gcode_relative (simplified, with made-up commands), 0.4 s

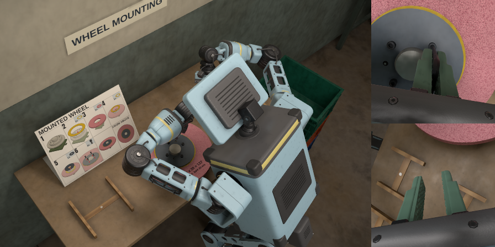R 423 -183 203, -36 41 -84, 88 46 -16, 24. L 437 66 156, 24 11 -97, 39 -92 0, 6. Base. Camera -183 931 1733, 31 -49 -81, -79 -61 6

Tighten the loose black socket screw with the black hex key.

T2 G91 G1 X-0.1 Y-0.2 Z6.4 A0.0 B0.1 C0.7 S0.0
